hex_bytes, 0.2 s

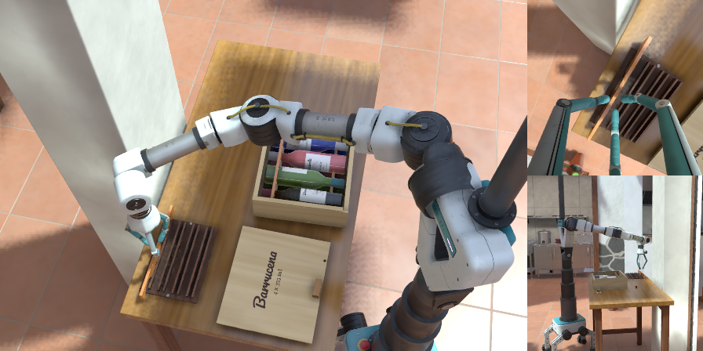R -346 1526 715, 0 100 0, 97 0 -22, 25, tips 0 -19 200, 16 10 200, -16 9 200. Base. Camera 1611, -2 85 52, 100 3 0

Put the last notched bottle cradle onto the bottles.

8078008A7800800800DB4800800800800800800800800800800800800
